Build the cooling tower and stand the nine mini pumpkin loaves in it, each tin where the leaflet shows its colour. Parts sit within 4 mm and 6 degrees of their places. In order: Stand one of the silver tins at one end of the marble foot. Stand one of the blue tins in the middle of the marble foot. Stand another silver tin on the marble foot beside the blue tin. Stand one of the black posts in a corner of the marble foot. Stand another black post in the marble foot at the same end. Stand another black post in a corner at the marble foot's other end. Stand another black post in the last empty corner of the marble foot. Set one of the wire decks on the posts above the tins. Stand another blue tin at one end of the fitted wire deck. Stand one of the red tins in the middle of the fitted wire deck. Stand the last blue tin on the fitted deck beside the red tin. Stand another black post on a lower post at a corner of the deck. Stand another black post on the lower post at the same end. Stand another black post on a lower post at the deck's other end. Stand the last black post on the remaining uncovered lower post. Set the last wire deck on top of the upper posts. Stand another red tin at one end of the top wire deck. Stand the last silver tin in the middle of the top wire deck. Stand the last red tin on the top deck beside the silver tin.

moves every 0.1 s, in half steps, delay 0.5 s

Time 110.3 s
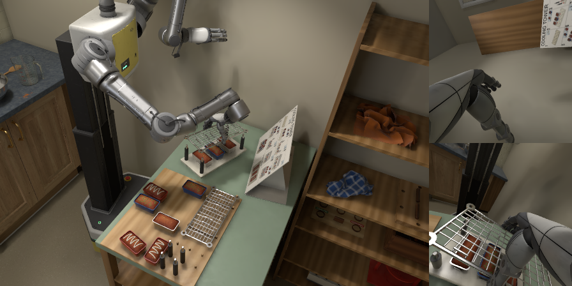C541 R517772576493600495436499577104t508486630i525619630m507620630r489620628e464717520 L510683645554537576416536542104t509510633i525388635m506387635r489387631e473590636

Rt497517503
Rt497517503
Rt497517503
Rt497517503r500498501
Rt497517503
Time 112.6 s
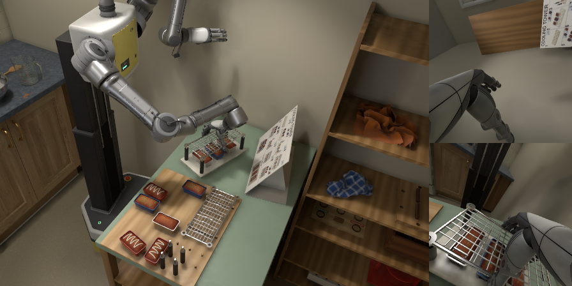C541 R517785577495600497433499574104t508486630i525619630m507620630r489620628e463722523 L510683645554537576416536542104t509510633i525388635m506387635r489387631e473590636

Rt497517503
R497496499t497517503m500496501
Rt497517503
R497498499t497517503
Rt497517503
Rt498508502i500495502m500498501r500499500
Rt500499500i500499500m500499500r501500500
Ri500501500m500501500r500501500
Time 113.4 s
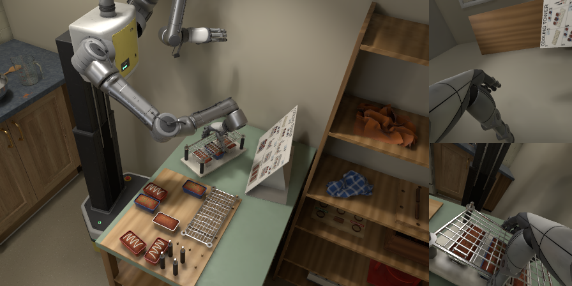C541 R517787577496600497433499574104t508486630i525620630m507620630r489620628e463723524 L510683645554537576416536542104t509510633i525388635m506387635r489387631e473590636

Rt500500499i500501499m500501499r500501499
Rt500500499i500501499m500502499r500501499
Rt500499499i500501499m500502498r500502499
Rt500497499i500503498m500503498r500503498
Rm500501499
Rt500497499i500501499m500501500r500503497
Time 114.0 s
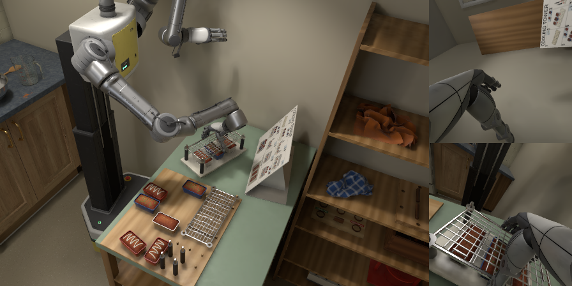C541 R517787577496600497433499574104t508484629i525621630m507621631r489621628e463723524 L510683645554537576416536542104t509510633i525388635m506387635r489387631e473590636

Rt500497499
R498492501t500497499i499500500r500501499
R499478503
R497458504i500501500
R496434502t500499500
R490428490500498500500t500504502i500498502m500496503r499497502
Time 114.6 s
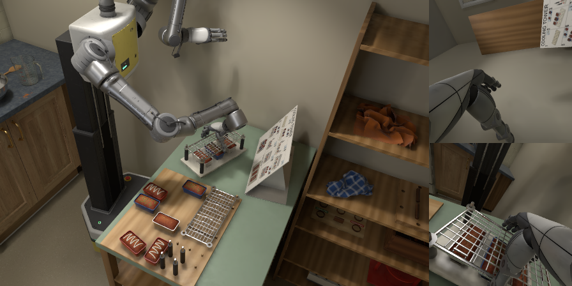C541 R517787577496600497433499574104t508481628i525624628m507624628r489625624e463723524 L510683645554537576416536542104t509510633i525388635m506387635r489387631e473590636

R477440474500496500500t501505502i500495503m500495503r499495503
R460466456500494500500t500504501i500494503m500494503r500495503
R446494439503492501500t500501501i500494504m500495503r500496503
R436512426503492501500t500502502r500496503
R431520420500490500500t500503502e447490424
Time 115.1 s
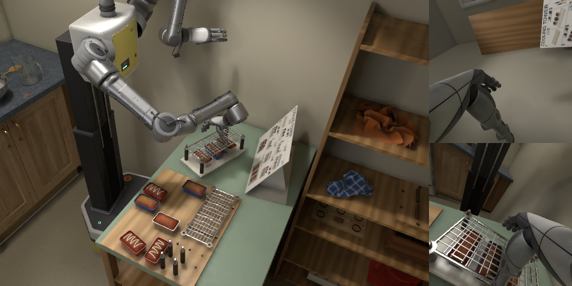C541 R516775576496600497432499574104t507479627i525624628m507624629r489625624e463719520 L510683645554537576416536542104t509510633i525388635m506387635r489387631e473590636

R428520419500488500500i500497501m500499500r500498501e449474421
R430520418500488500500t500502501i500499500e444482431
R431520420501490502500e438494441
R431518420501490502500
R429518420500490500500
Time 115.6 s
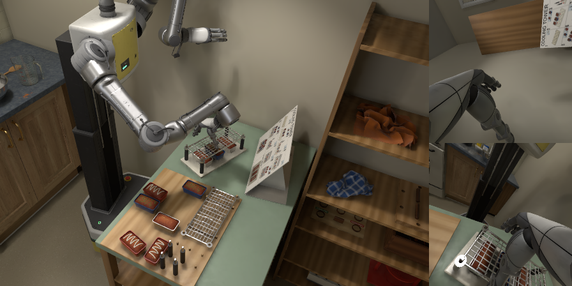C541 R504772562497600498428499569104t508483630i525617633m507617634r489618629e454720506 L510683645554537576416536542104t509510633i525388635m506387635r489387631e473590636

R428520419500490500500
R431520420500488500500
R431518420500488500500
R431518420500490500500
R429518420500490500500
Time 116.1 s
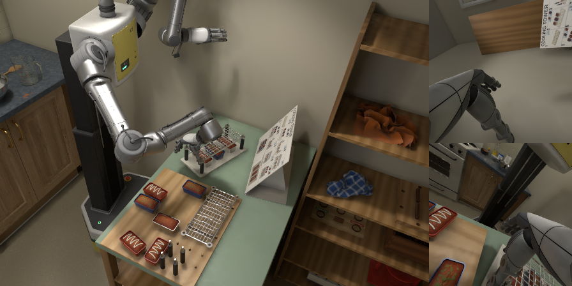C541 R485778539498600499421500562104t508486631i525616633m507616634r489617629e436716487 L510683645554537576416536542104t509510633i525388635m506387635r489387631e473590636

R429520420500490500500
R431520420500490500500
R436516426500490500500
R442514436498490501500
R454512450498492501500
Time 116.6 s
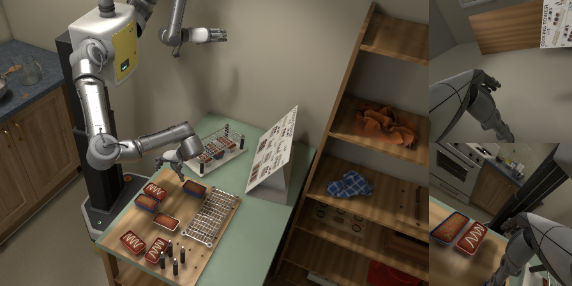C541 R466784516500600500415500553104t508486631i525616633m507616634r489617629e416712475 L510683645554537576416536542104t509510633i525388635m506387635r489387631e473590636

R467508465
R479502479500498500500
R490500490
R494500497
hold
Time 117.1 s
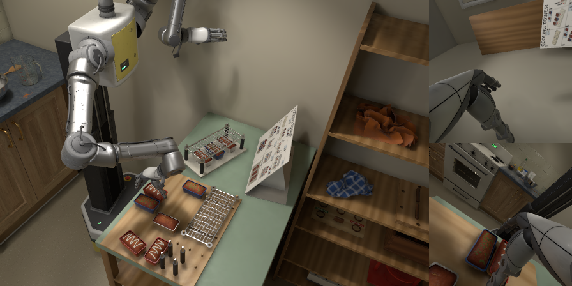C541 R449789496500600500411500545104t508486631i525616633m507616634r489617629e399705468 L510683644554537576416536542104t509510633i525388635m506387635r489387631e473590637

hold
hold
hold
hold
R500496504
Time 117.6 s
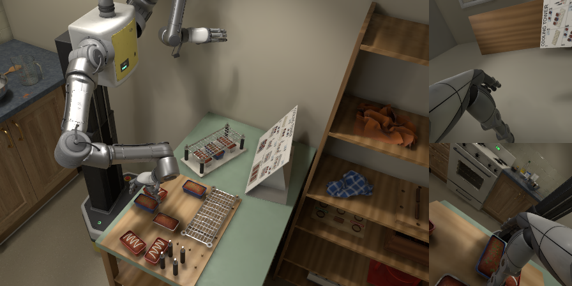C541 R445790491500600500410500544104t508486631i525616633m507616634r489617629e395702466 L510683645554537576416535542104t509510633i525388635m506387635r489387631e474590637

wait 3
R497510504
R497522504
R499536503
R499544503
R499538503
R499522503
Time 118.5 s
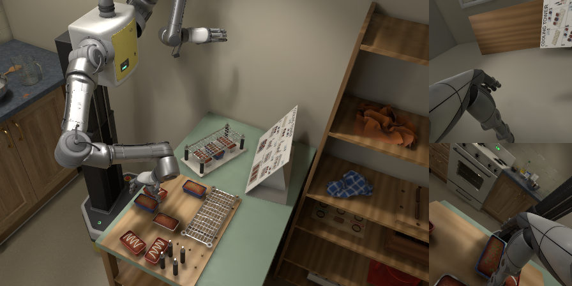C541 R446790492500600500410500544104t508486631i525616633m507616634r489617629e395702466 L510683645554537576416536542104t509510633i525388635m506387635r489387631e473590637

R497508504
hold
R498498501
Rt500502501i500498501m500499501r500498501
Rt501505502i500495502m500495502r500495502
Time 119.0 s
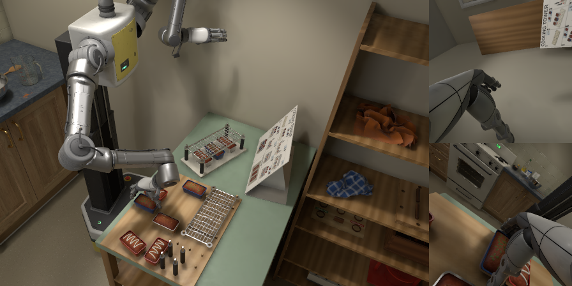C541 R446800492500600500410500544104t508486631i525616633m507616634r489617629e396709469 L510683644554537576416535542104t509510633i525388635m506387635r489387631e473590637

Ri500496502r500495502
Rt500504501i500498501m500499500
Rt500499500i500501500m500499500r500500501
Rt500499500i500499500r500499500
Rt500503501i500497501m500498501r500495500
